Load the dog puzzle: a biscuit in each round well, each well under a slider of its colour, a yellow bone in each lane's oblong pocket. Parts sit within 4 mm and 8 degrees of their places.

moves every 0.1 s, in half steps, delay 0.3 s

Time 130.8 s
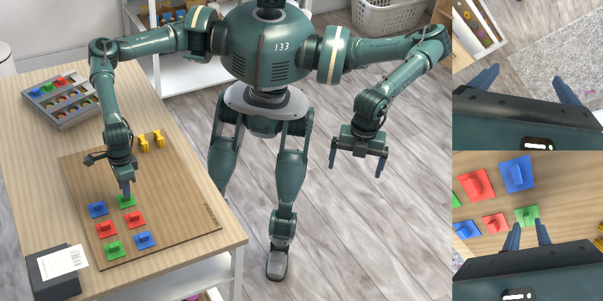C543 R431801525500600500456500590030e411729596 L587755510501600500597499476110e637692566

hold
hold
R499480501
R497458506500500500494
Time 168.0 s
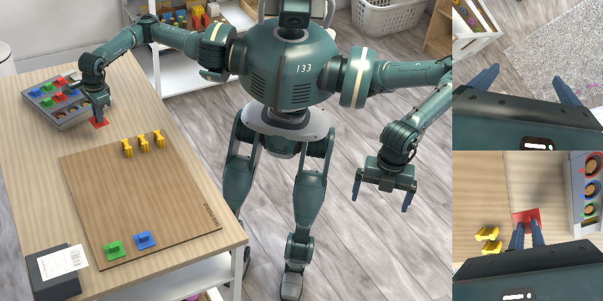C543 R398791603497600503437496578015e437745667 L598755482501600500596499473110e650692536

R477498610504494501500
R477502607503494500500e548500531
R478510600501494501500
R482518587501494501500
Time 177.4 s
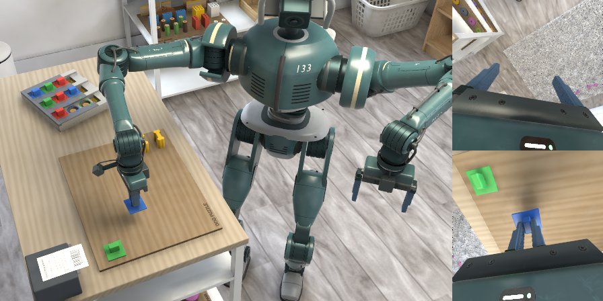C543 R439791515499600500451500587015e418724590 L598755482501600500596499473110e650692536

R457500610504494501500
R458500609504494501500
R458500609503494500500
R460500607503494500500
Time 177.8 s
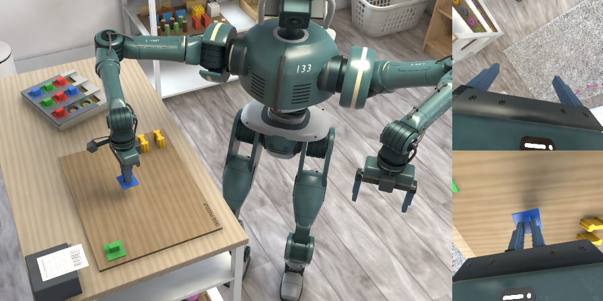C543 R430791538498600500447499585015e414728614 L598755482501600500596499473110e650693536

R460500610503494503500
R458498609503494503500
R458498609503496500500e550542599
R458500609503496500500e557542592
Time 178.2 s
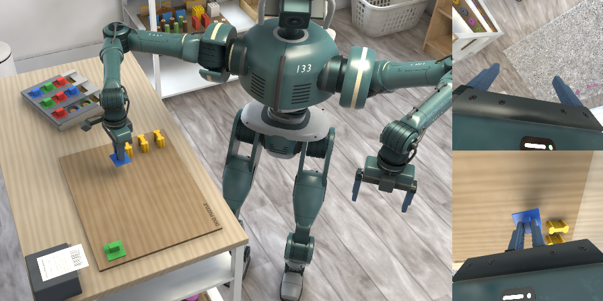C543 R420791564497600501443497582015e418737639 L598755482501600500596499473110e650693536

R461500609504494501500e559536580
R460500610504494501500e561512576
R460500607501494501500e563494573
R458498609501494501500
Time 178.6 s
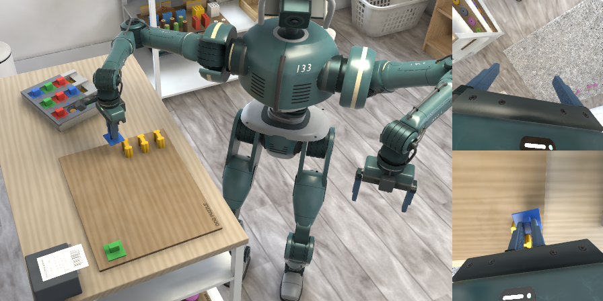C543 R412791584497600502440497580015e430745659 L598755482501600500596499473110e650692536

R460498607503494500500e557480553
R458498609504494501500e555474549
R458498609503494503500e552482541
R461500606501494501500e548500531
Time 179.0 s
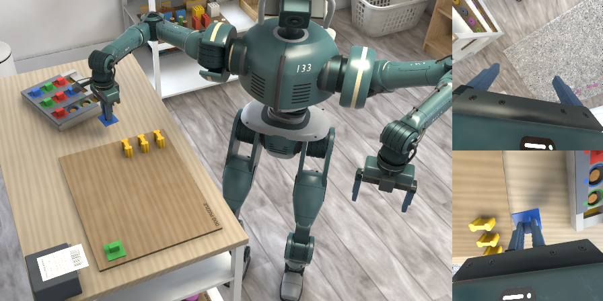C543 R404791607496600503436496577015e443743673 L598755482501600500596499473110e650692536

R461504606501494501500e539500523
R464514597503494500500e532498519
R469522583503494500500e522500512
R479526554501494501500e511504505
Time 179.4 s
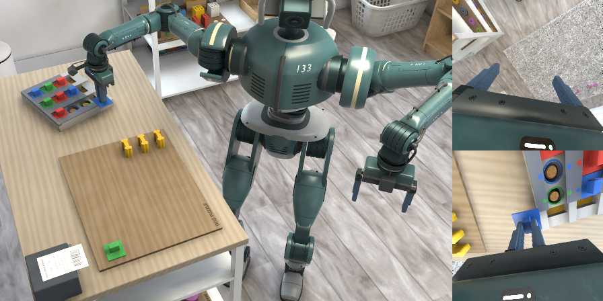C543 R395791630496600504433494574015e453741680 L598755482501600500596499473110e650692536

R488528527501494501500e506504503
R496518510e506504503
R500506503
R500500500501500501500
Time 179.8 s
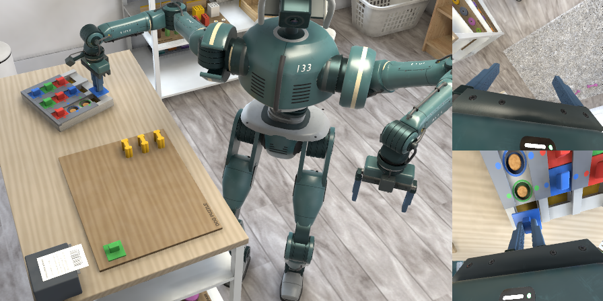C543 R389796645495600505430493571015e456742681 L598755482501600500596499473110e650692536

hold
hold
R500506497497500500500
R500512497
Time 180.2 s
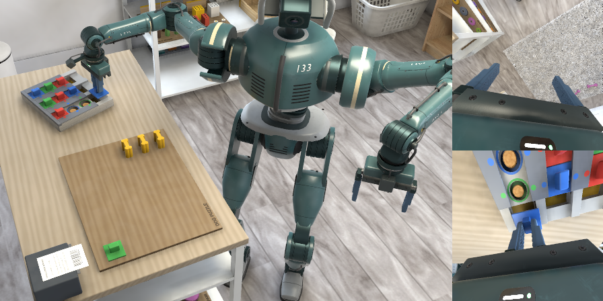C543 R388798646494600506429492570015e457742681 L598755482501600500596499473110e650692536

R503516497
R504516496499500499500
R500512494493500496500
R494508495487500493500
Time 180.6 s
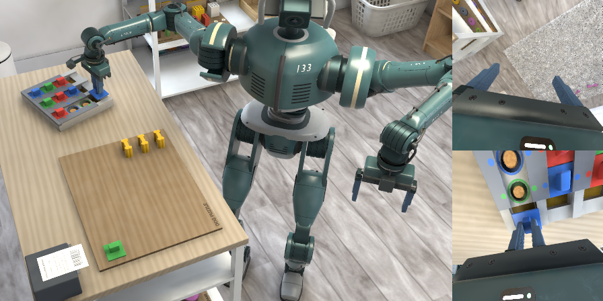C543 R388800646494600505429493570015e457743681 L598755482501600500596499473110e650692536

R488506492490500493500
R483502486
R472502474e468504481
R463502463501500499500e455504472
